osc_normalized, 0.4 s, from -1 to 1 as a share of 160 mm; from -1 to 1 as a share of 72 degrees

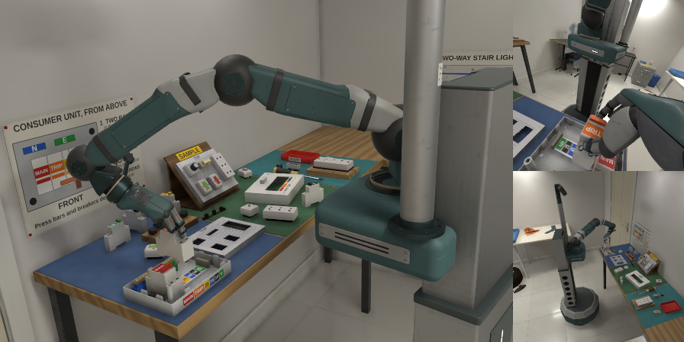R 448 300 146, 8 -46 -89, -99 -17 0, 25, tips 14 19 124, 15 72 125, 7 45 62. Base. Camera -377 849 586, 67 -67 -31, -72 -69 -6

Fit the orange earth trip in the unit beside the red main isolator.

[0.005, 0.012, -0.230, 0.000, 0.000, 0.000, 0.80, 0.000, 0.000, 0.000, 0.000, 0.000, 0.000, 0.000, 0.000, 0.000, 0.000, 0.000, 0.000]
